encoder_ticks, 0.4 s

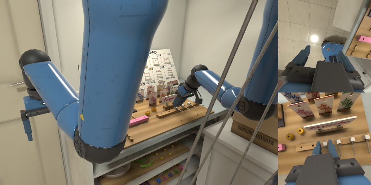R joints 21 -4 102 11 -69 -23, 499 -336 62, 50 0 -86, 0 -100 0, 26. L joints 11 8 105 0 -113 -11, 469 289 132, 0 0 -100, 0 -100 0, 94. Torso joints 802. Base. Camera -127 353 483, 76 -53 -37, -57 -82 2
2290,1999,3204,2174,1262,1791,26,2170,2145,3241,2048,758,1927,94,802,0,0,2048

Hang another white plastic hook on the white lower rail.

2288,2010,3156,2177,1293,1786,0,2171,2144,3242,2049,758,1926,94,802,0,0,2048
